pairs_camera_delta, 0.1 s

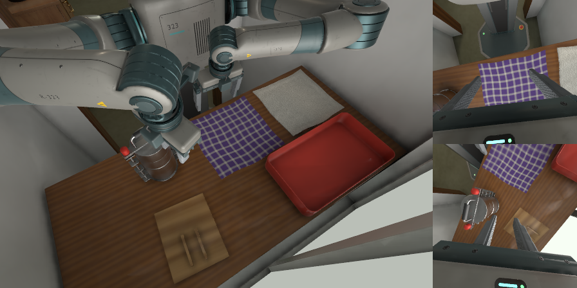R -98 15 528, -6 37 93, 77 61 -20, 45. L -1 -158 792, -7 33 94, 89 -40 21, 128. Base. Camera 1527, -3 -52 -86

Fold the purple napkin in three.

R: position x=+0 y=+1 z=+0 rotation rx=+0.1 ry=+0.0 rz=+0.0 | L: position x=+0 y=+1 z=+0 rotation rx=+0.1 ry=+0.0 rz=+0.0 | base forward=-5 left=-51 turn_left=+6.1
